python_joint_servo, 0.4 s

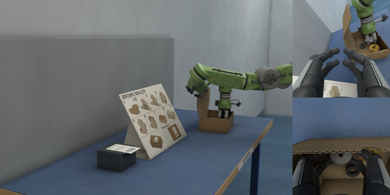R joints -23 -5 53 48 39 -117 -29, 486 -27 857, 1 0 -100, -2 100 -1, 45, tips 18 -33 146, 18 28 145, -18 29 145, -18 -30 146. L joints 25 6 59 35 109 -126 16, 596 194 1072, 28 -85 -45, -86 -1 -51, 8, tips 18 13 147, 18 -12 146, -18 -12 146, -18 12 146. Torso joints 781. Base. Camera 135 1998 1350, 37 -91 -17, -93 -38 0
right.servo_j([-0.400, -0.096, 0.922, 0.846, 0.682, -2.050, -0.501])
right.gripper.move(0.045)
right.move_thumb(0.018, -0.033, 0.146)
right.move_index(0.018, 0.028, 0.145)
right.move_middle(-0.018, 0.029, 0.145)
right.move_ring(-0.018, -0.030, 0.146)
left.servo_j([0.437, 0.113, 1.033, 0.608, 1.899, -2.193, 0.279])
left.gripper.move(0.008)
left.move_thumb(0.018, 0.013, 0.147)
left.move_index(0.018, -0.012, 0.146)
left.move_middle(-0.018, -0.012, 0.146)
left.move_ring(-0.018, 0.012, 0.146)
torso.move(0.781)
base.move(0.000, 0.000, 0.000)

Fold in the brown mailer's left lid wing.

right.servo_j([-0.400, -0.099, 0.899, 0.845, 0.670, -2.018, -0.516])
right.gripper.move(0.048)
right.move_thumb(0.018, -0.032, 0.146)
right.move_index(0.018, 0.032, 0.147)
right.move_middle(-0.018, 0.035, 0.147)
right.move_ring(-0.018, -0.033, 0.146)
left.servo_j([0.382, 0.679, 0.588, 0.277, 1.582, -2.142, 0.357])
left.gripper.move(0.009)
torso.move(0.780)
